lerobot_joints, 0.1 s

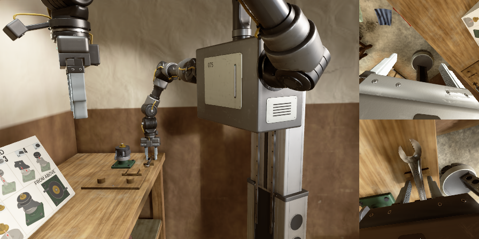R joints 12 96 -78 92 -24 4 29, 168 -690 22, 0 0 -100, -87 49 0, 42. L joints 130 15 -128 77 -74 43 145, 594 219 439, 0 0 -100, 0 -100 0, 110. Torso joints 870. Base. Camera 621 732 489, -41 -90 -16, -91 42 -4
{"right_j1.pos": 12.5, "right_j2.pos": 96.2, "right_j3.pos": -78.4, "right_j4.pos": 92.4, "right_j5.pos": -24.1, "right_j6.pos": 3.8, "right_j7.pos": 28.7, "right_grip.pos": 38, "left_j1.pos": 129.7, "left_j2.pos": 14.9, "left_j3.pos": -128.2, "left_j4.pos": 76.9, "left_j5.pos": -74.4, "left_j6.pos": 42.8, "left_j7.pos": 144.8, "left_grip.pos": 100, "t1.pos": 870.3, "forward.pos": 0.0, "left.pos": 0.0, "turn_left.pos": 0.0}

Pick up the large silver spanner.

{"right_j1.pos": 12.5, "right_j2.pos": 96.1, "right_j3.pos": -78.4, "right_j4.pos": 92.3, "right_j5.pos": -24.2, "right_j6.pos": 3.9, "right_j7.pos": 28.7, "right_grip.pos": 1, "left_j1.pos": 129.7, "left_j2.pos": 14.9, "left_j3.pos": -128.2, "left_j4.pos": 76.9, "left_j5.pos": -74.4, "left_j6.pos": 42.8, "left_j7.pos": 144.8, "left_grip.pos": 100, "t1.pos": 870.3, "forward.pos": 0.0, "left.pos": 0.0, "turn_left.pos": 0.0}
